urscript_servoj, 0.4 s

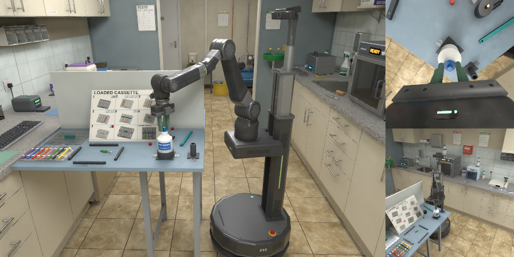R joints -35 39 63 0 78 -91, 570 275 1053, 0 0 -100, -81 -59 0, 30. Torso joints 455. Base. Camera 588 1570 1555, -11 -92 -37, -99 13 -2
servoj([-0.6066, 0.6815, 1.0971, 0.0003, 1.3642, -1.5950])
rq_move(186)
set_torso([0.455])
set_base([0.000, 0.000, 0.0000])

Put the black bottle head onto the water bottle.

servoj([-0.6000, 0.6504, 1.0498, 0.0001, 1.4441, -1.6190])
set_base([0.000, 0.000, 0.0004])
